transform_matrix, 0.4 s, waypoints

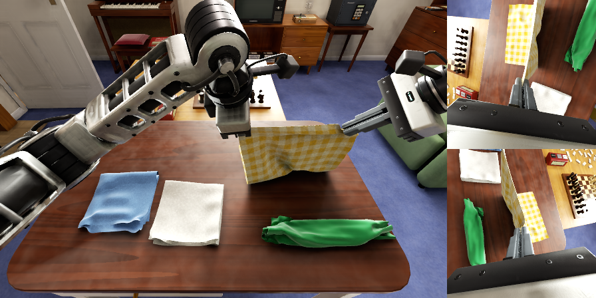R 440 -260 1011, 32 50 -81, 93 0 37, 2. L 437 -37 1012, 36 -21 -91, -93 0 -37, 2. Base. Head 0 46. Camera 121 0 1279, 70 0 -72, 0 -100 0
right matrix: -0.186 0.929 0.320 0.440 0.867 0.002 0.497 -0.260 0.462 0.370 -0.806 1.011; gripper: 0.002
left matrix: -0.075 -0.931 0.359 0.437 -0.977 -0.004 -0.214 -0.037 0.200 -0.366 -0.909 1.012; gripper: 0.002
base: 0.000 0.000 0.000
head: 0.000 0.801

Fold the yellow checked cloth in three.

right matrix: -0.156 0.950 0.269 0.405 0.867 0.001 0.499 -0.260 0.474 0.311 -0.824 0.974; gripper: 0.003
left matrix: -0.062 -0.952 0.300 0.404 -0.978 -0.002 -0.210 -0.036 0.201 -0.306 -0.930 0.976; gripper: 0.004
